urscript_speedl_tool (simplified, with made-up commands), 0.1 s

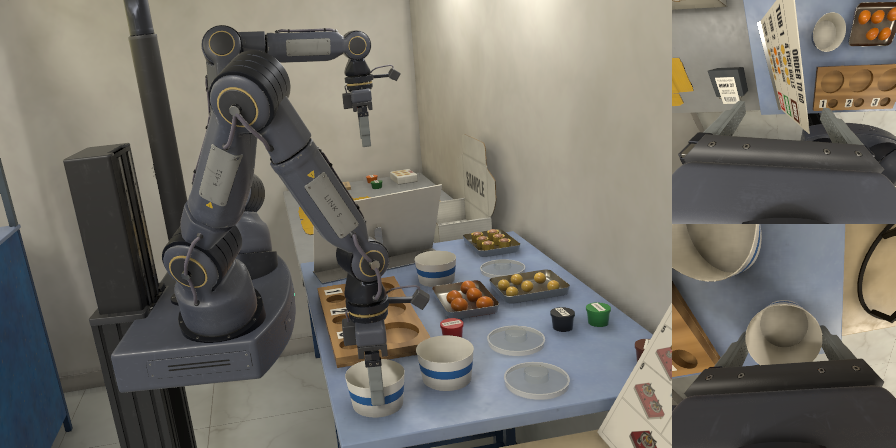R 1 578 976, 0 100 0, 0 0 -100, 95. L 42 276 1617, 0 100 0, 0 0 -100, 110. Base. Camera 1472, -3 29 96, 99 11 0

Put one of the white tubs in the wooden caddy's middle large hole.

right: speedl(in_tool([0.013, -0.050, -0.148, 0.00, 0.00, 0.00]), a=5)
right: rq_move(44)
left: speedl(in_tool([0.000, 0.000, 0.000, 0.00, 0.00, 0.00]), a=5)
left: rq_move(0)
set_base([0.000, 0.000, 0.00])
